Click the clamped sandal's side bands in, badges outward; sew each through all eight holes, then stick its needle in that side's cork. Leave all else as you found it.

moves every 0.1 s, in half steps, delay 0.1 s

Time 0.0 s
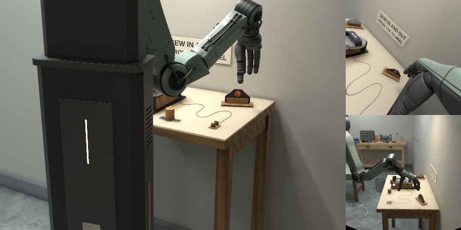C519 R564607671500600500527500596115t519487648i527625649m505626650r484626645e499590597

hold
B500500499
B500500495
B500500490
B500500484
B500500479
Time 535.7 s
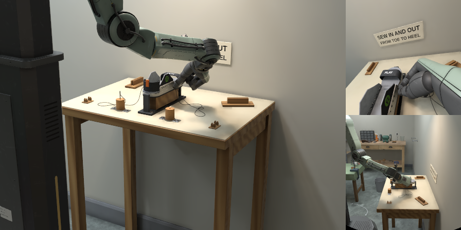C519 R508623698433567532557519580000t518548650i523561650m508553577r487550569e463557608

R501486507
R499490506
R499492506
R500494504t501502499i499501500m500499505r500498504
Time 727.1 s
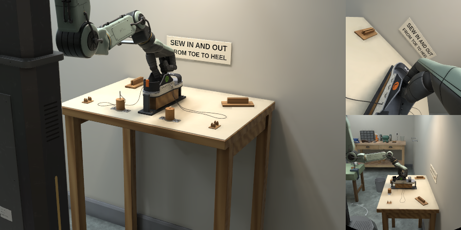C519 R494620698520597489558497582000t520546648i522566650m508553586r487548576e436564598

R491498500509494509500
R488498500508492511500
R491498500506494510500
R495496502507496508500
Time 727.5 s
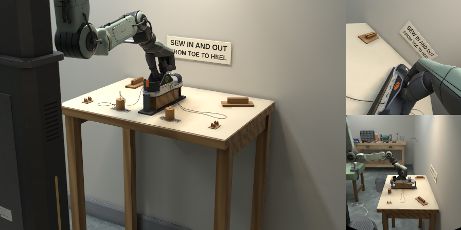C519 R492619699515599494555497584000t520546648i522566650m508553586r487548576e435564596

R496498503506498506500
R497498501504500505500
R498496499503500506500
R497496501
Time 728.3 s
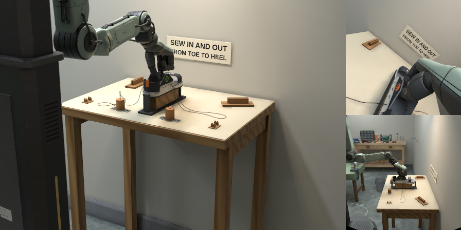C519 R490618699507600500553496584000t520546648i522566650m508553586r487548576e435564594

hold
hold
hold
hold
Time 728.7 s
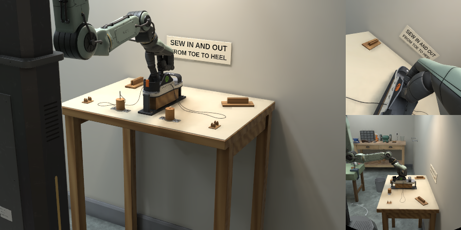C519 R490618699507600500553496584000t520546648i522566650m508553586r487548576e435564594

hold
hold
R500496500499500497500
R498494499497500496500
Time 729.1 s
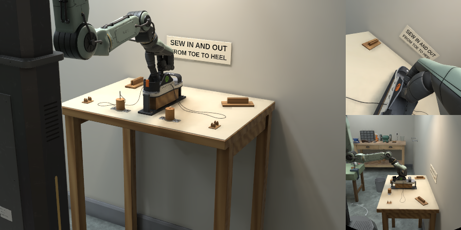C519 R490618699507600500553496584000t520546648i522566650m508553586r487548576e435564594

R496494498496500495500
R496496495
R495498493497500496500
R496500491
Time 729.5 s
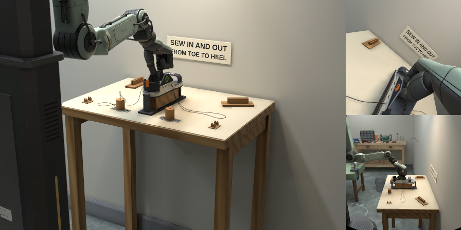C519 R489617699510599498553496585000t520546648i522566650m508553586r487548576e435564594

R495500493
R497500494
R498500499498500499500
R502500505497500496500
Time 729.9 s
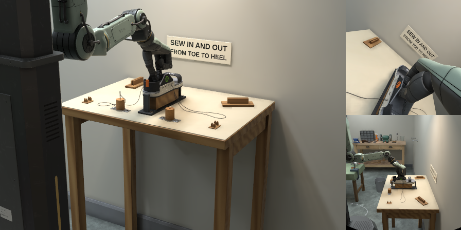C519 R488617697511599497553496585000t520546648i522566650m508553586r487548576e434564592

hold
hold
hold
hold
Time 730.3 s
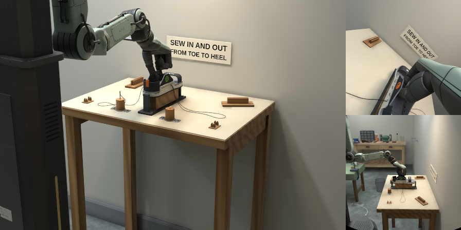C519 R489617698513599496553496585000t520546648i522566650m508553586r487548576e434564593

hold
hold
hold
hold
hold
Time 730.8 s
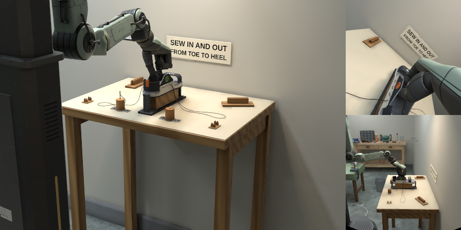C519 R489617698513599496553496585000t520546648i522566650m508553586r487548576e434564593

hold
Rt500502500
R500498500497500496500
hold
R500500500497500496500
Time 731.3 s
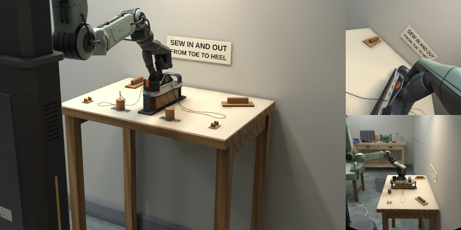C519 R489617697513599496553496585000t520547648i522566650m508553586r487548576e434564593

R501500498
hold
R500500500
hold
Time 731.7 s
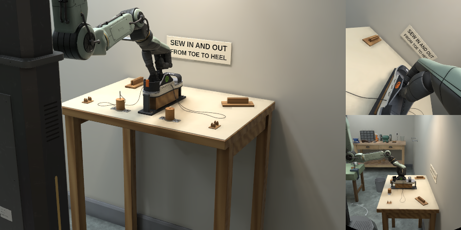C519 R489617697516599494553496585000t520547648i522566650m508553586r487548576e434564593

hold
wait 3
R502502501499500497500
R502502501497500494500
R500502500497500494500
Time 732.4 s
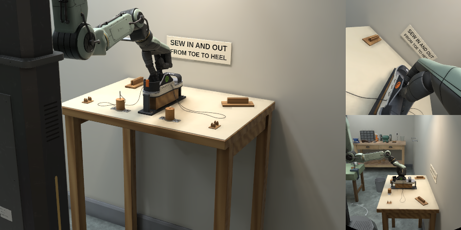C519 R489617697517598494553496585000t520547648i522566650m508553586r487548576e434564593

R500502500497500496500
R501502498
R501500498498500499500
hold
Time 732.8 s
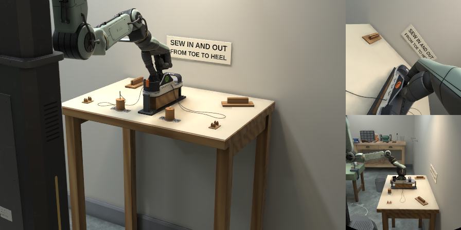C519 R489617697520598492553496585000t520547648i522566650m508553586r487548576e434564594

hold
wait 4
R502502501499500497500
R502504501497500494500
R500504500495500493500
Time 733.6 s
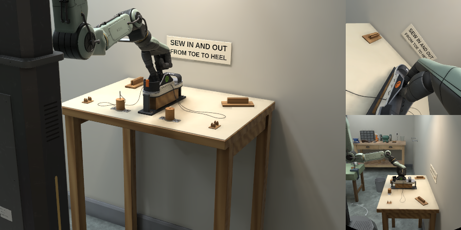C519 R489617697520598492553496585000t520547648i522566650m508553586r487548576e434564594

R500504500495500493500
R502504501495500493500
R503504499495500493500
R504504497497500494500
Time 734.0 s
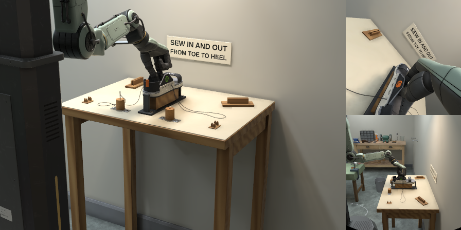C519 R490618697526596488553496585000t520547648i522566650m508553586r487548576e434564595

R504504497497500496500
hold
R500500500499500497500
hold
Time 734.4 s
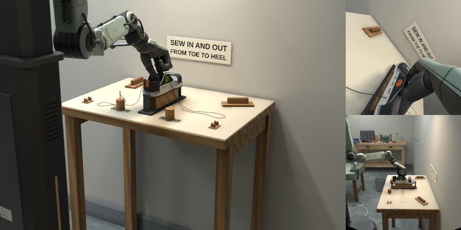C519 R491619697529595486553497585000t520547649i522566650m508553586r487548576e434564595

hold
hold
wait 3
R505502496
R510504494
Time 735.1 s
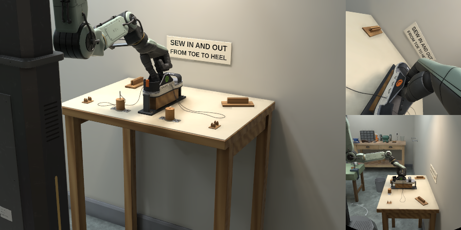C519 R491619697530594486552496585000t520547649i522566650m508553586r487548576e434564595

R513504493
R512502495
R509502496499502502500
R509502496499504502500
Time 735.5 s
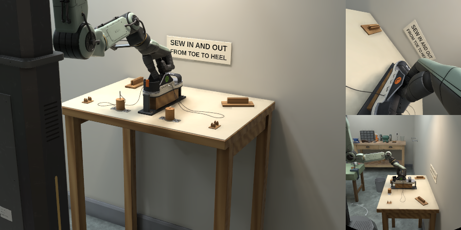C519 R493620695530594486553496585000t520547649i522566650m508553586r487548576e434564595

R506500497
R504500497497500501500
hold
R502500501500500500500
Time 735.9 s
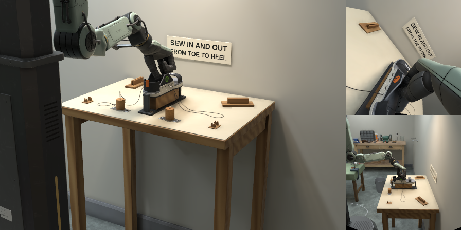C519 R494620695529594484554498584000t520547649i522566650m508553586r487548576e435564596

R500500500
hold
hold
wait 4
Rt500501500
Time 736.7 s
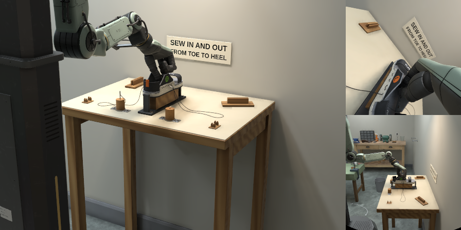C519 R494620695529594484554498584000t520547649i522566650m508553586r487548576e435564596

Ri500499500
Rt500499500i500501500
hold
Rt500499500i500502500
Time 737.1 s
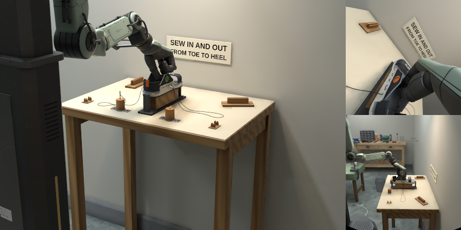C519 R494620695529594484554498584000t520546649i522566650m508553586r487548576e435564596

Rt500498500
Ri500502500
hold
hold
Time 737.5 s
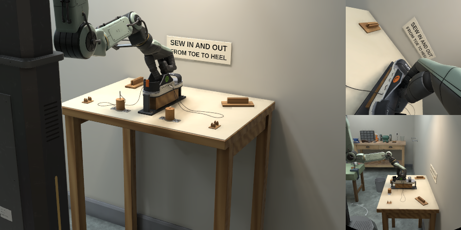C519 R494620695529594484554498584000t520545649i522568650m508553586r487548576e435564596

hold
R494478503
R490452506
R495434504502500501500m500500502r500500502
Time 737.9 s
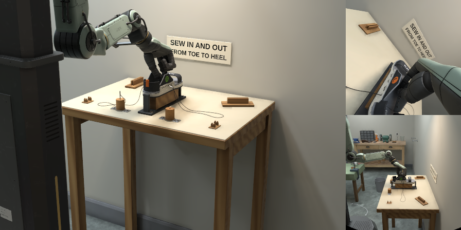C519 R493617695529594484554498584000t520544649i522569650m508553586r487548576e435564596

R506430497503500504500m500500503
R531456481508500514500t500499500r500500503
R552492467513502521500t500498500i499502500m500500502
R552522467519502524500t500497500i499503500
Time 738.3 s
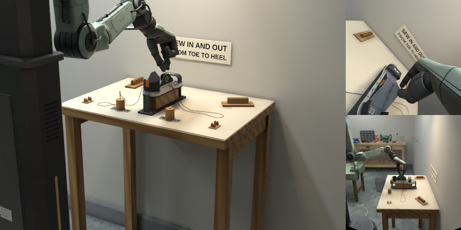C519 R497606693522597489554497584000t520544649i522569650m508553589r487548579e435564595

R539534476522500526500
R528540481522500526500t500498500
R524536486519500524500
R514522492511502513500
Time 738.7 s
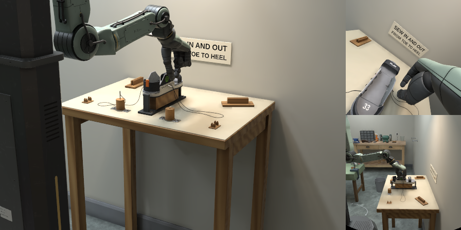C519 R505613689502600504555495583002t519541649i521571650m508553589r487548579e436564593

hold
R498500499500500500500
hold
R500500500
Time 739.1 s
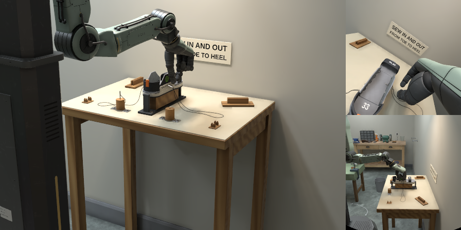C519 R506615688498600507556495583003t519540649i521571650m508553589r487548579e436564593

hold
hold
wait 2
R500504500505500512500
R503508499508502523500
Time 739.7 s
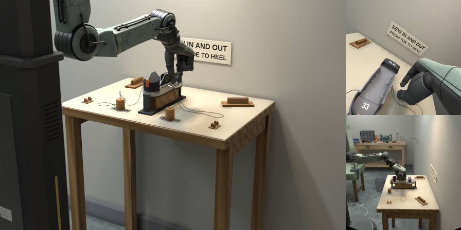C519 R506615688498600507556495583003t519540649i521571650m508553589r487548579e436564593

R504508500508502527500
R504508500508502527500
R503508499509502525500
R502508501511502526500
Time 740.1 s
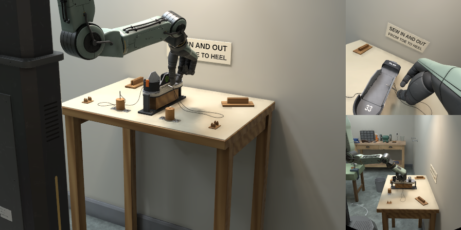C519 R505617688480597513557501582003t519540649i521571650m508553589r487548579e440564595

R502510501510502528500
R503510499508502527500
R503510499508502527500
R503510499509502525500
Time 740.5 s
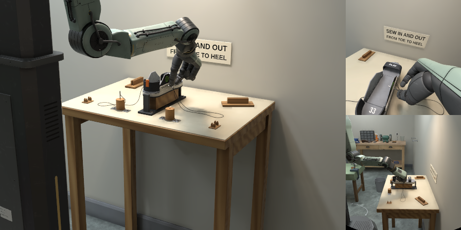C519 R505618689460590520557507582003t519540649i521571650m508553589r487548579e445563598

R502510501509502525500
R502510501508502527500
R502510501508502527500
R502512501509502525500
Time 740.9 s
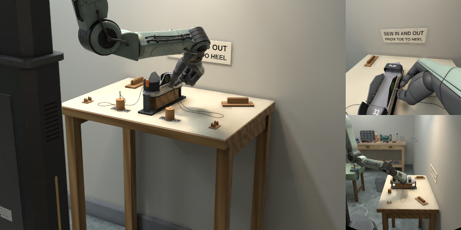C519 R505620689445580525557513581003t519540649i521572650m508553589r487548579e452561601

R495514502506500519500
R491514504503500511500
R491510504
hold
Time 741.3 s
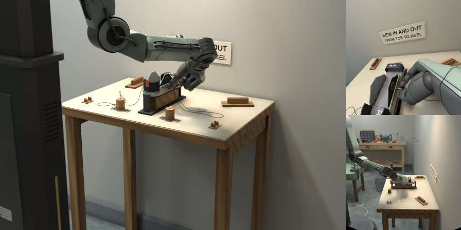C519 R503623690432567530554519582003t519540649i521572650m508553589r487548579e457560603

hold
hold
hold
hold
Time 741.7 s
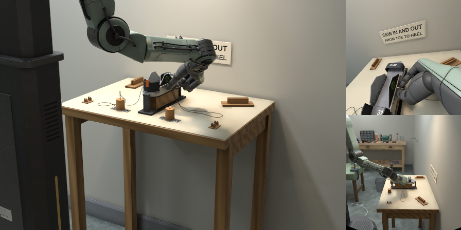C519 R503623690432567530554519582003t519540649i521572650m508553589r487548579e457560603

R502500501
hold
hold
Rt500502500i500499500
Rt500505500i500496500
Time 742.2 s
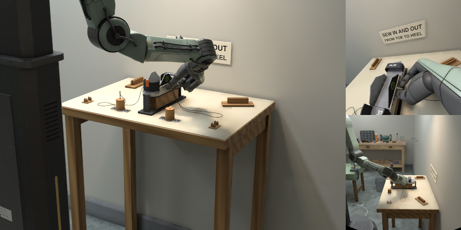C519 R503623690432567530554519582003t519540649i521571650m508553589r487548579e457560603

Rt500505500
Rt500505500i501495500
Rt500505500i501495500
Rt500505500i501495500
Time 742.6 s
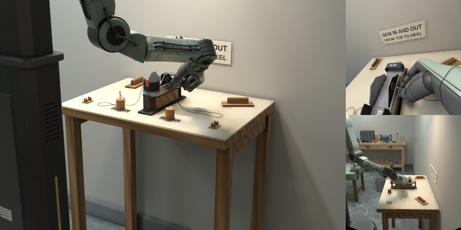C519 R503623690432567530554519582000t520546649i522567650m508553589r487548579e457560603

Rt500502499i500498499
Rt501507498i501493498m500500498r500500498
Ri501492498m500499496r500500496
hold
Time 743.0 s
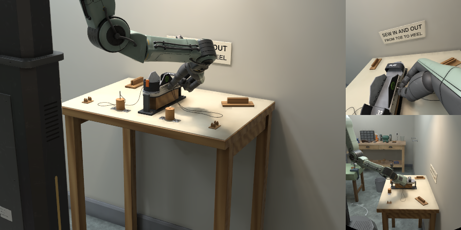C519 R503623690432567530554519582000t519547649i522566650m508553589r487548579e457560603

Rm500500496r500500496
Rm500500496r500500497
Rm500500496r500501497
hold
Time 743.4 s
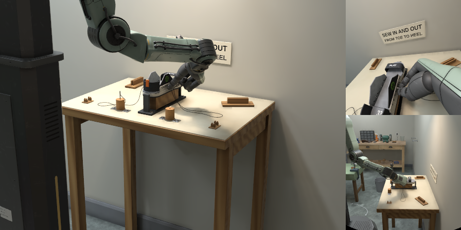C519 R503623690432567530554519582000t519547649i522565651m508552584r487548574e457560603

Rm500501498r500501498
hold
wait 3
R507502495
R517502489
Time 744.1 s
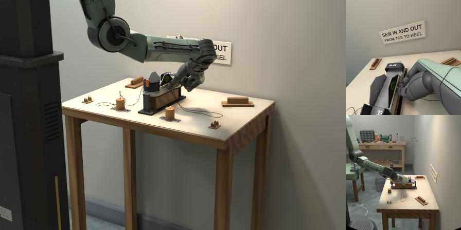C519 R503623690432567530554519582000t519547649i522565651m508553580r487550571e457560603

R524502486
R528500481499502497500
R531482469495504493500
R530462457492506486500
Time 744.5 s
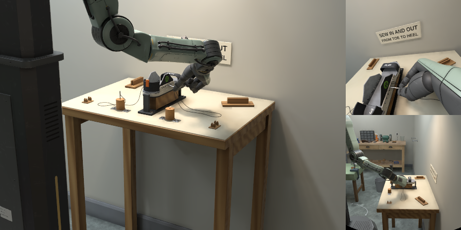C519 R508624687433568530555518581000t520547649i522565651m508553580r487550571e460559603

R525456454491506484500
R519462460490506485500
R513478477
hold
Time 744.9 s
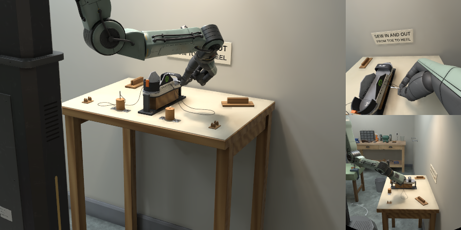C519 R515615677443577528561517577000t520547649i522565651m508553580r487550571e455561598

R502500501
hold
hold
hold
